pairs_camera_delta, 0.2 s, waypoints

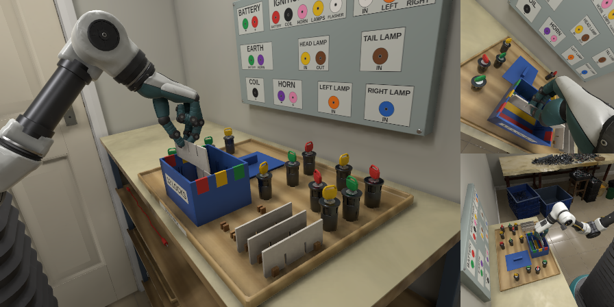R -91 -27 560, 16 94 31, 84 -30 46, 0, tips 15 40 124, 24 53 125, 6 53 125, -10 43 56, -22 41 51. Base. Camera 1163, -11 -93 -35

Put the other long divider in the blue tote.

position x=+1 y=+8 z=+2 rotation rx=+1.7 ry=-0.6 rz=+1.0 thumb thumb_x=+1 thumb_y=+18 thumb_z=-7 index index_x=-2 index_y=-9 index_z=-4 middle middle_x=-1 middle_y=-10 middle_z=-5 ring ring_x=+0 ring_y=-1 ring_z=+0 little little_x=+0 little_y=+0 little_z=+0 | base forward=+0 left=+1 turn_left=+0.0
